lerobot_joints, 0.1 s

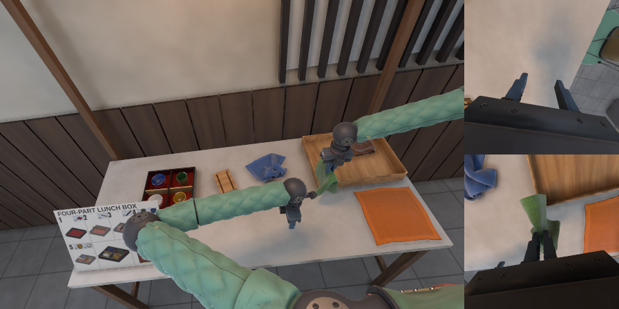R joints 101 29 -118 110 -88 61 -102, 692 -13 1002, 0 9 -100, 0 -100 -9, 8. L joints 66 55 -91 132 65 -84 -11, 523 188 927, 0 0 -100, -100 -1 0, 55. Torso joints 798. Base. Camera 46 353 1878, 67 4 -74, -6 -99 -10
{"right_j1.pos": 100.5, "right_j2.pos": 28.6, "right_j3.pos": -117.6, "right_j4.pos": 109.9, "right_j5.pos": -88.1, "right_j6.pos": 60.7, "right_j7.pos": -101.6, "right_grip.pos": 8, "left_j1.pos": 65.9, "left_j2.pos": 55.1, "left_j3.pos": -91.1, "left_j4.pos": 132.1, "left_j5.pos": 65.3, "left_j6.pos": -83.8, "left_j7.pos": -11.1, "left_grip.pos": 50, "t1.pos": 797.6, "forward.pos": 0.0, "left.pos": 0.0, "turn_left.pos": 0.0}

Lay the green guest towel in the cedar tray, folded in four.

{"right_j1.pos": 99.5, "right_j2.pos": 29.0, "right_j3.pos": -116.3, "right_j4.pos": 105.7, "right_j5.pos": -85.9, "right_j6.pos": 60.3, "right_j7.pos": -106.5, "right_grip.pos": 4, "left_j1.pos": 65.9, "left_j2.pos": 55.1, "left_j3.pos": -91.1, "left_j4.pos": 132.1, "left_j5.pos": 65.4, "left_j6.pos": -83.8, "left_j7.pos": -11.1, "left_grip.pos": 50, "t1.pos": 797.3, "forward.pos": 0.0, "left.pos": 0.0, "turn_left.pos": 0.0}
